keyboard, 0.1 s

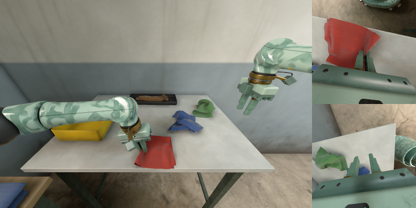R 370 249 362, 0 100 0, 1 0 -100, 30. L -54 387 270, 24 97 -1, -97 24 4, 7. Base. Head 0 32. Camera 1242, 0 52 85, 100 0 0

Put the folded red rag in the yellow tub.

L> d2 x3
